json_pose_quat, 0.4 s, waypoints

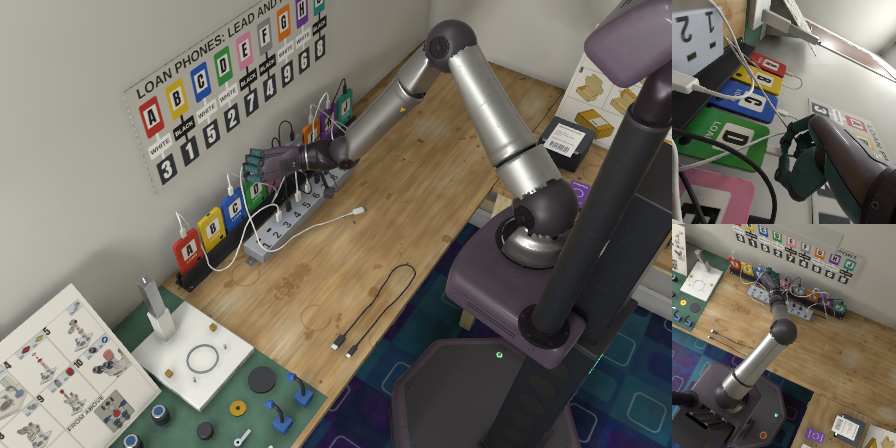R 687 209 177, 95 19 -24, -15 97 18, 0, tips 18 38 105, 22 48 107, 6 44 69, -10 40 61, -21 40 55. Base. Camera -175 811 1168, 45 -47 -76, -72 -69 0
{"arm": {"position": [0.687, 0.209, 0.177], "rotation": [0.603, -0.006, 0.789, 0.118], "gripper": 0.000, "thumb": [0.018, 0.038, 0.105], "index": [0.022, 0.048, 0.107], "middle": [0.006, 0.044, 0.069], "ring": [-0.010, 0.040, 0.061], "little": [-0.021, 0.040, 0.055]}, "base": [0.000, 0.000, 0.000]}

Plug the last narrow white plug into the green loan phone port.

{"arm": {"position": [0.686, 0.207, 0.174], "rotation": [0.600, -0.007, 0.792, 0.114], "gripper": 0.001, "thumb": [0.018, 0.042, 0.103], "index": [0.021, 0.042, 0.103], "middle": [0.006, 0.044, 0.064], "ring": [-0.010, 0.041, 0.057], "little": [-0.021, 0.040, 0.053]}}
